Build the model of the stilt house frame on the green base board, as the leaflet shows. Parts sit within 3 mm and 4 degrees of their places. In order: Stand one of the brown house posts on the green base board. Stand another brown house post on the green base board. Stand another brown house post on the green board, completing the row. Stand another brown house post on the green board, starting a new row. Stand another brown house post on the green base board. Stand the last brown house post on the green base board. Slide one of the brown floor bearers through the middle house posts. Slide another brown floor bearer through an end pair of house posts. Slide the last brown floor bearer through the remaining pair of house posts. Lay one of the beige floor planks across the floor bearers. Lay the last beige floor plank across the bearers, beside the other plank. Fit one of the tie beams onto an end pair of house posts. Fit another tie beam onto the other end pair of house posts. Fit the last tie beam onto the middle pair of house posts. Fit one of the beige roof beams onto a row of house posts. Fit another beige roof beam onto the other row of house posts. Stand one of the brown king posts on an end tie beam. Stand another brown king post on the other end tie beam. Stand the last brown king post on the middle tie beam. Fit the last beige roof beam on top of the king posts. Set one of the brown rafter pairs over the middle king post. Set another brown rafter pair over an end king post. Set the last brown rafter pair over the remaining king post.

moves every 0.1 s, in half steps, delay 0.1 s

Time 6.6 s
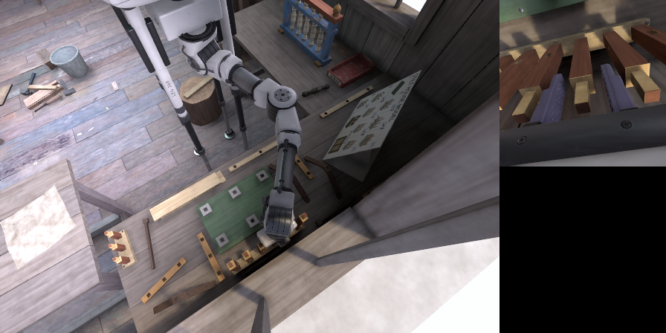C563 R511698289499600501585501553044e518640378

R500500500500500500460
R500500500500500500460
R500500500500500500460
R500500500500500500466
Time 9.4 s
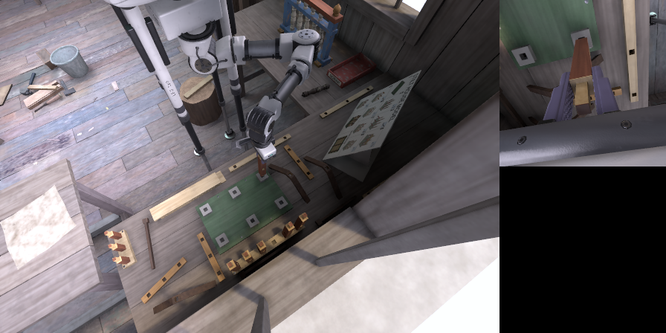C563 R502688357500600501448499585023e542635437

hold
hold
R500500498498500500500
R500500496496500498500
hold
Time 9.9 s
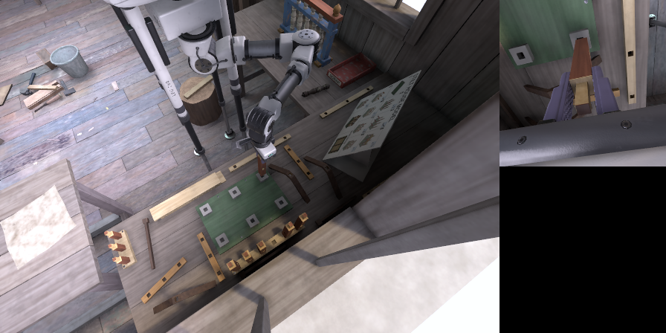C563 R502688357500600500448500585023e542635437

R498498498
hold
hold
hold
R500504500
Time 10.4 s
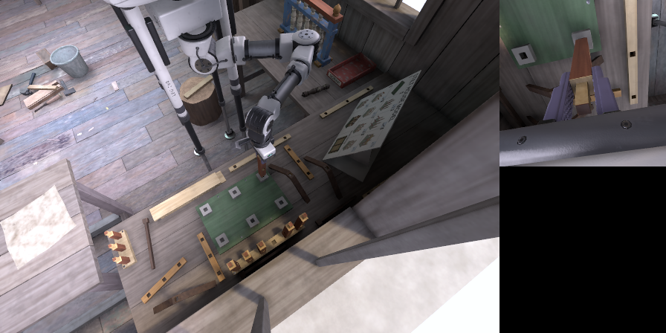C563 R502688357500600499448501585023e542635437

R500508500
R500510502
R500510502
R500510500
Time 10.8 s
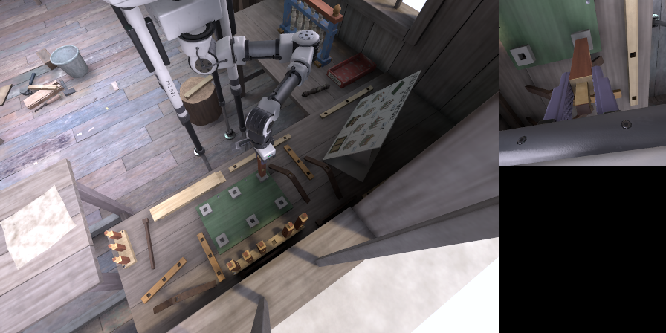C563 R502690357500600499448501585023e542636437

R500510500
R500510500
R500510500
R500510500
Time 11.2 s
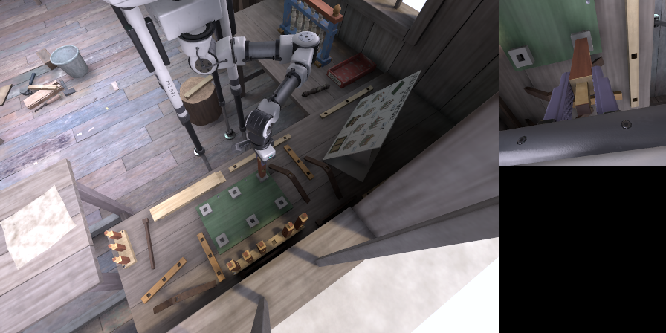C563 R502692357500600499448501585023e542637437

R500510500
hold
hold
R500502500500500500519
hold
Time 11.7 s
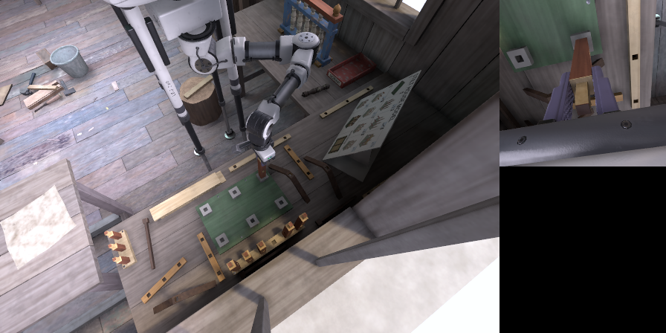C563 R502693357501600499448501585023e542638437

hold
hold
hold
hold
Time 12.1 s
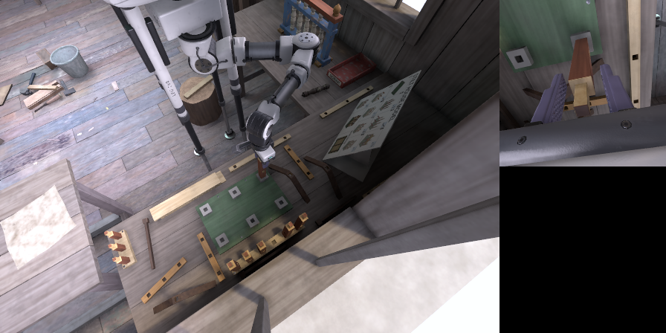C563 R502693357501600499448501585042e542638437

hold
hold
R500478500
R500452500
R500424498e498454498
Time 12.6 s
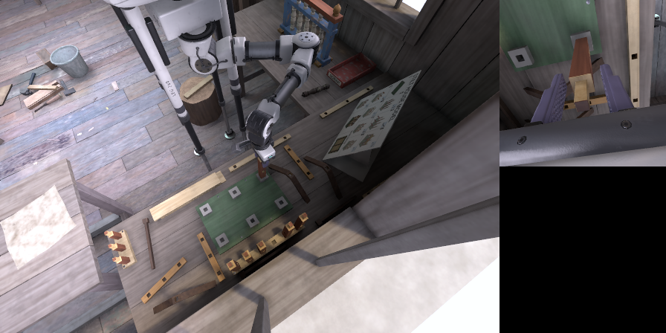C563 R502689357500600499448501585042e542636437

R500406498
R500398498e492428500
R500402500e486414504
R500420500e486430504
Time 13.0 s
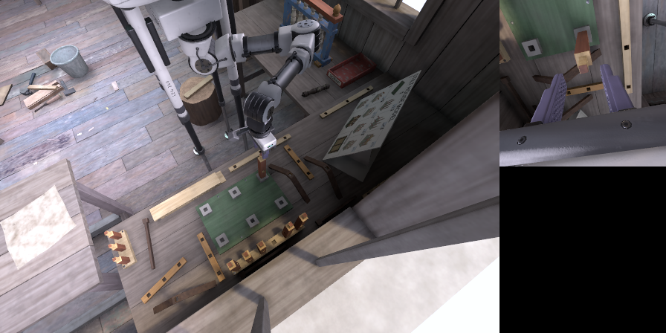C563 R502669357501600499448501585042e540622437

R498444500
R500472500
hold
hold
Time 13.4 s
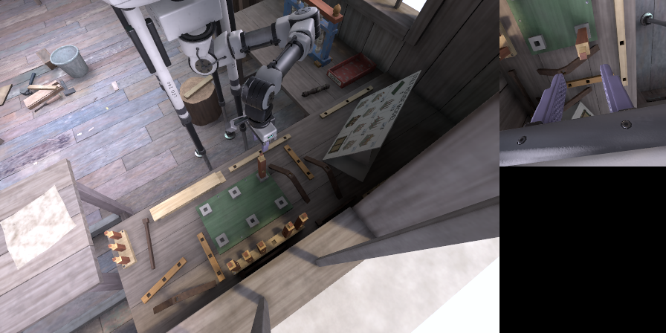C563 R502661357500600499448501585042e539617437

hold
B503501502
B513503507
B528505514
B543508521
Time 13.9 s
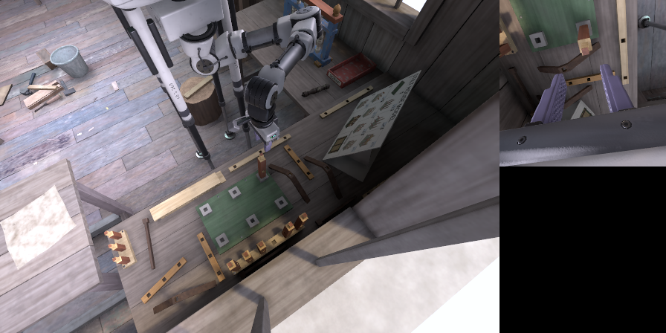C563 R510661354501600499446501584042e543617436

B553511527
R502502498 B559513530
B561513532
B559512530
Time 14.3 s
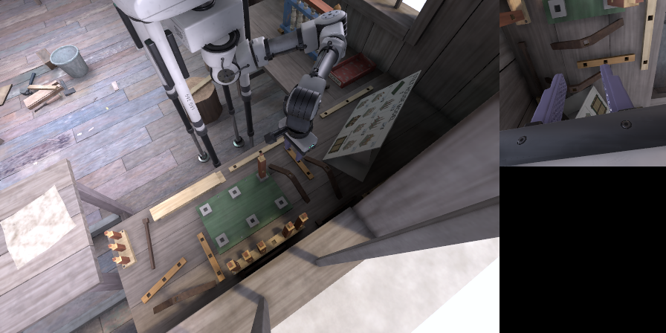C563 R535661345501600499440501580042e564617429

B552511527
B542509521
B529506515
B514503507
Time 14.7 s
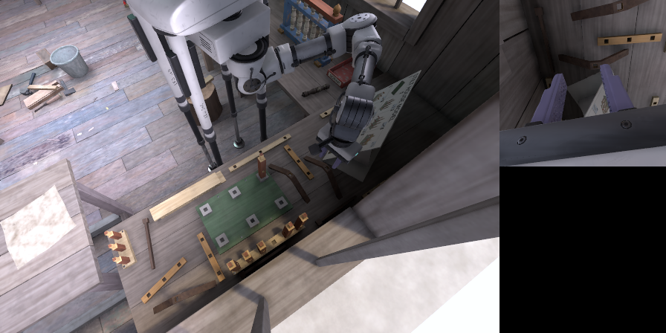C563 R558661339500600500434500576042e581617425

hold
hold
hold
hold
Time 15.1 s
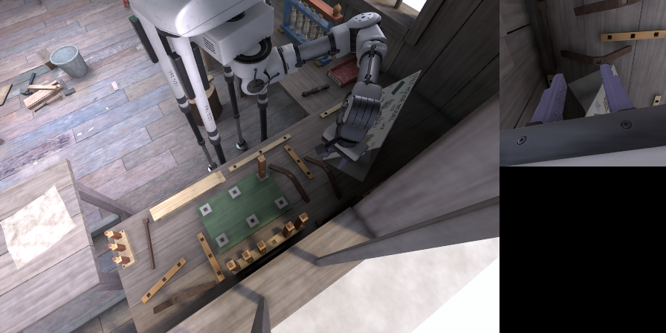C563 R558661340501600499434501575042e582617425

hold
hold
R490504490500512500500
R480510476500528500500
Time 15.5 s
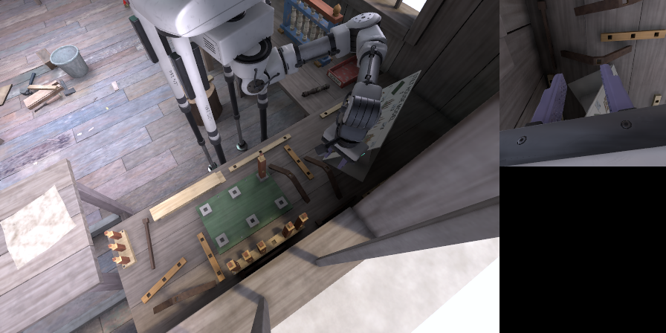C563 R558661339501600499436501577042e582617424

R469516461500544500500
R463518451500554500500
R457520447500560500500
R457520445500562500500e503514430
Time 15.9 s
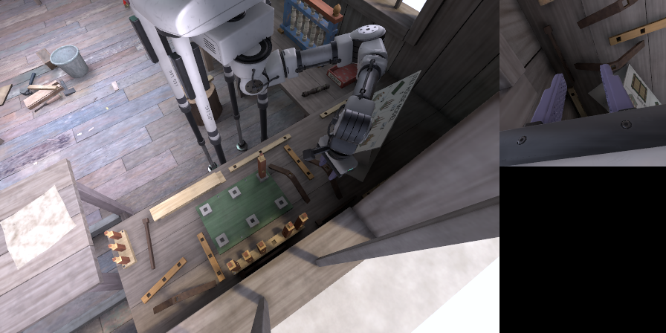C563 R551665330501600500468501595042e584621412

R455520445500562502500e499516428
R455520443500562502500e495514426
R455522445500564500500
R457520443500564500500
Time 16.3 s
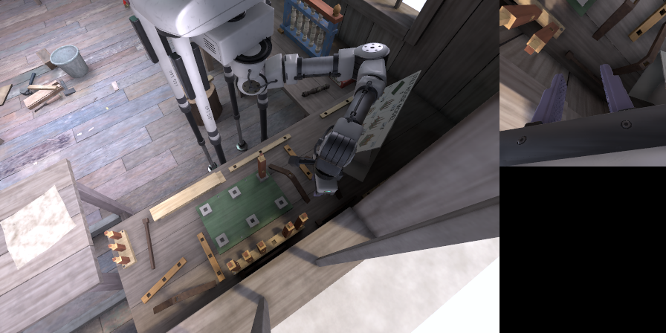C563 R540670316500600500519500598042e583624396

R457520445500562500500
R457522445500562500500
R455522445500564500500e481512434
R455520443500564500500e477510434
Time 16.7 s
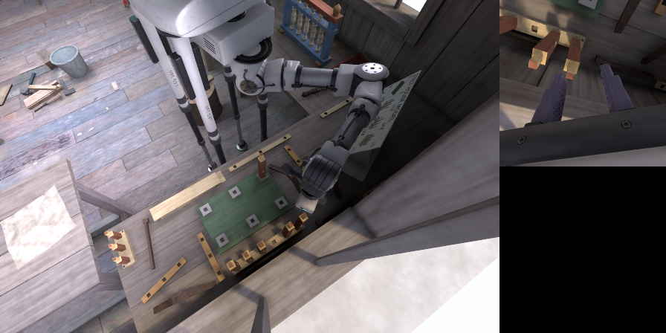C563 R532674306500600501555500583042e580628381

R459520445500560500500e477512440
R461522451500556500500e477514446
R471524463498542500500
R480528478500526500500
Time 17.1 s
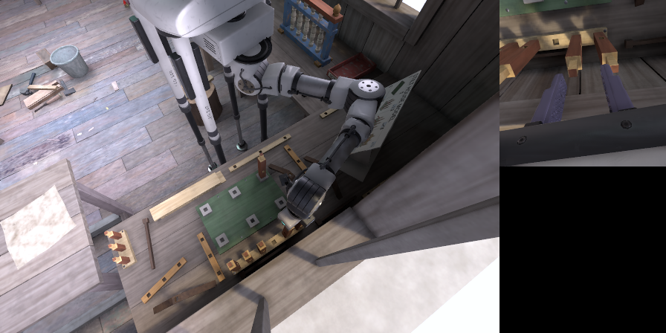C563 R524679296500600501584500554042e575630370

R494518490500512500500
R498508496
hold
hold
R500520500498498500500
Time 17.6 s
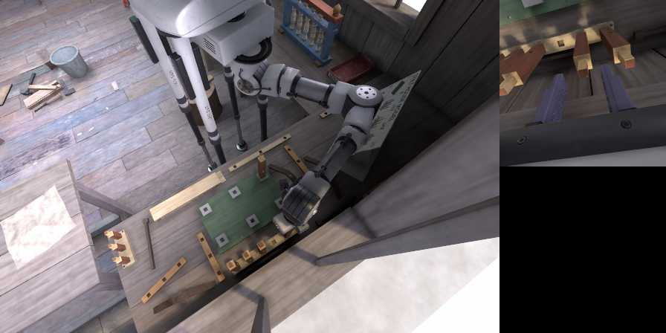C563 R523681295500600501586500552042e574632368

R502542500498496500500
R502558502
R502560500
R500552500e502522502
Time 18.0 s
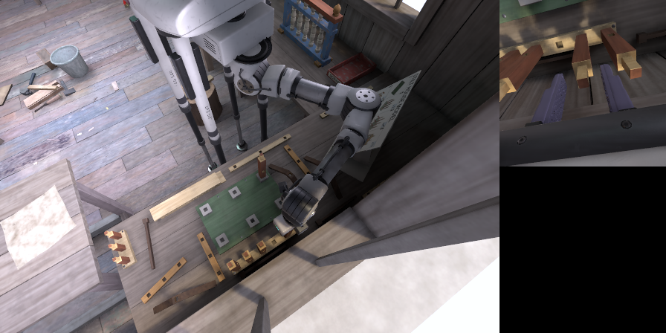C563 R523691295500600500585500553042e575638369

R500538500e502512502
R500520500
hold
hold
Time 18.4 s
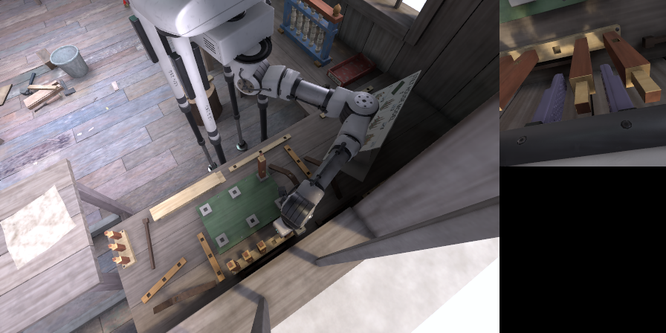C563 R523697295500600500585500553042e575640369

R500498500500500500460
R500498500500500500460
R500500500500500500460
hold
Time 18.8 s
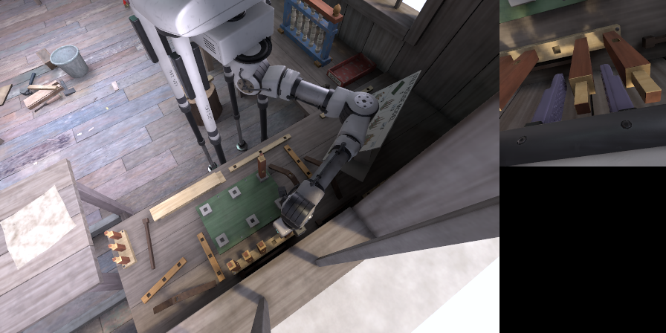C563 R523696295500600500585500553035e575640369

R500500500500500500465
hold
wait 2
R500478502
R496458504500504500500
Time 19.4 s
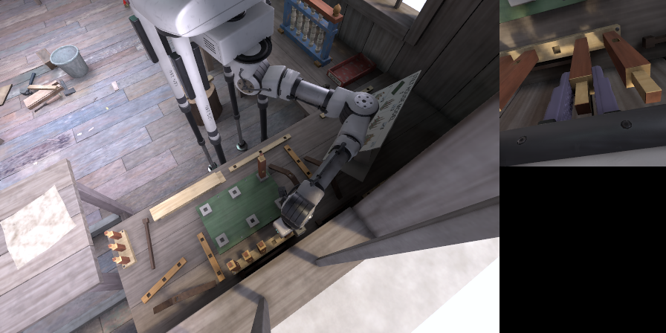C563 R523696295500600500585500553023e575639369

R476456520500520500500
R453466539500540500500
R439480553500554500500e500484502
R431488559502560500500
